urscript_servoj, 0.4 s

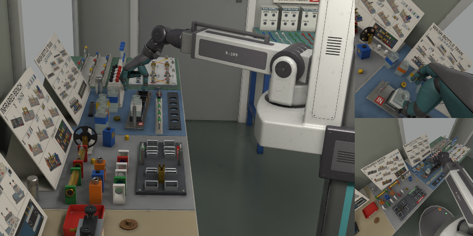R joints 15 92 29 17 -61 -32, 637 -100 150, -4 -2 -100, 98 21 -4, 53, tips 15 14 122, 24 81 123, 6 81 123, -9 31 78, -18 32 70. Torso joints 640. Base. Camera -21 1790 849, 23 -90 -38, -96 -26 3
servoj([0.2694, 1.5999, 0.029, 0.2996, -1.0688, -0.5626])
rq_move(111)
set_thumb([0.015, 0.014, 0.122])
set_index([0.024, 0.081, 0.123])
set_middle([0.006, 0.081, 0.123])
set_ring([-0.009, 0.031, 0.078])
set_little([-0.018, 0.032, 0.070])
set_torso([0.640])
set_base([0.000, 0.000, 0.0000])

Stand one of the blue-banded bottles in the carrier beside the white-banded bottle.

servoj([0.1188, 1.5973, 0.051, 0.1776, -1.0009, -0.3257])
rq_move(102)
set_thumb([0.015, 0.013, 0.122])
set_index([0.024, 0.083, 0.123])
set_middle([0.006, 0.083, 0.123])
set_little([-0.018, 0.032, 0.071])
